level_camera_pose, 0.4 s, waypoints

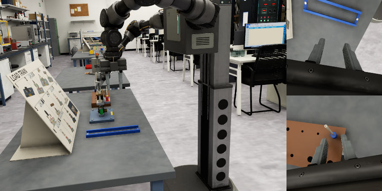R -353 419 1892, -49 82 -29, -50 0 87, 30. L -137 251 1129, 0 100 0, 98 0 20, 42. Base. Camera 1242, -1 25 97, 100 5 0
R412605723451582471450500587030 L466563532500600500598500520042 B500500500

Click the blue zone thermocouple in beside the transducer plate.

R408608721451582472450500587030
